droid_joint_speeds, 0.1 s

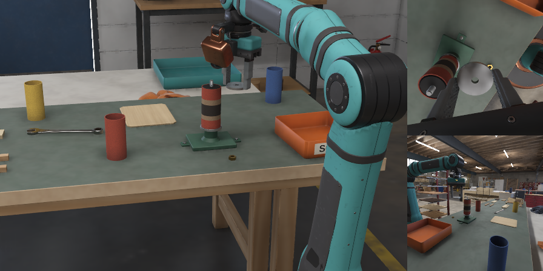R joints -19 -14 100 0 94 -121, 479 142 1085, 0 0 -100, -64 -77 0, 52. Camera -1025 277 1537, 93 -3 -37, -3 -100 1

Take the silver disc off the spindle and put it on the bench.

[0.17, -0.17, 0.51, 0.00, -0.34, -0.17, 0.61]
